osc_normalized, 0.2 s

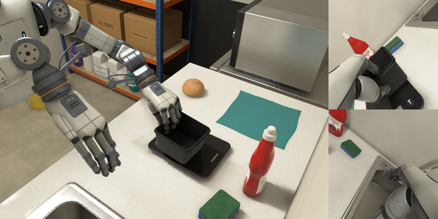R 523 -94 1139, 0 0 -100, 100 0 0, 96, tips 15 -12 123, 21 106 124, 4 106 125, -13 107 122, -28 104 102. L 514 177 999, 29 -3 -96, -93 23 -29, 0, tips 16 -41 124, 22 -54 126, 4 -52 124, -12 -50 121, -28 -51 109. Camera 885 -348 1579, -46 64 -62, 81 59 1

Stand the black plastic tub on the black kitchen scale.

[0.000, 0.000, 0.000, 0.000, 0.000, 0.000, -1.00, 0.000, 0.000, 0.000, 0.000, 0.000, 0.000, 0.000, 0.000, 0.000, 0.000, 0.000, 0.000, 0.000, 0.000, 0.000, 0.087, 0.152, -0.035, -0.005, 0.008, 0.102, 0.99, 0.000, 0.000, 0.000, 0.000, 0.000, 0.000, 0.000, 0.000, 0.000, 0.000, 0.000, 0.000, 0.000, 0.000, 0.000]
